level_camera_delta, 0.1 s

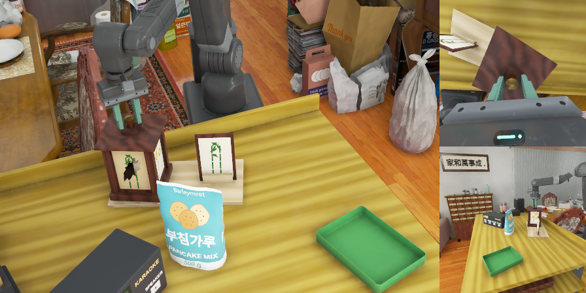R -288 814 1209, 0 100 0, -89 0 -45, 36. Camera 1906, -5 60 80, 100 8 0

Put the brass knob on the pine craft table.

R501500500500555500484
